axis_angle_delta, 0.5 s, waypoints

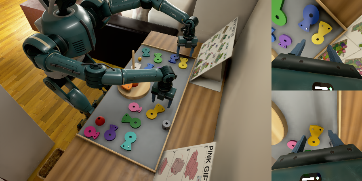R 605 -73 808, 0 -3 -100, 100 -1 0, 75. L 611 326 834, 4 -10 -99, 91 41 -1, 74. Base. Camera 714 -606 1564, -27 57 -78, 90 43 -1

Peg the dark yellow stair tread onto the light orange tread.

right position: 0.0 0.0 0.0
left position: 0.8 4.6 -2.6; rotation: -0.01 -0.01 1.00 8.9
base: 0.0 0.0 0.0
